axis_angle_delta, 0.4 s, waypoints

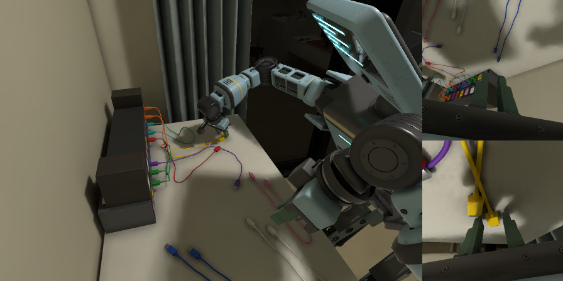R 379 -555 799, -40 -31 -86, 60 -80 1, 32. L 488 158 1092, 30 -41 -86, 80 60 -1, 14. Base. Camera 667 404 1433, -19 -81 -56, -97 25 -2

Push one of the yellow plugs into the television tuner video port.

right position: 0.0 0.0 -0.2; rotation: 0.09 -0.25 0.96 0.9
left position: 0.1 0.1 0.0; rotation: 0.10 0.99 0.04 0.1
base: 0.0 0.0 0.0
